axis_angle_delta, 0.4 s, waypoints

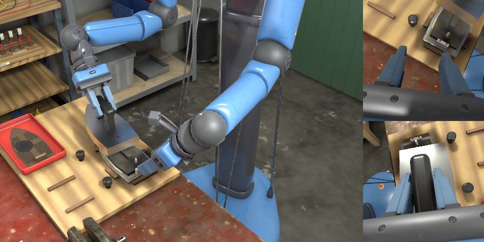R 425 -156 938, 25 64 -73, 93 -37 0, 32. L 513 65 918, 4 -69 -72, -100 -5 0, 51. Base. Camera 1129 570 1623, -67 -45 -59, -55 84 -1

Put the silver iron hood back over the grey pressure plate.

right position: 1.8 6.6 -1.6; rotation: 0.09 -0.08 0.99 5.7; gripper: 0.0
left position: 0.0 0.0 0.0
base: 0.0 0.0 0.0
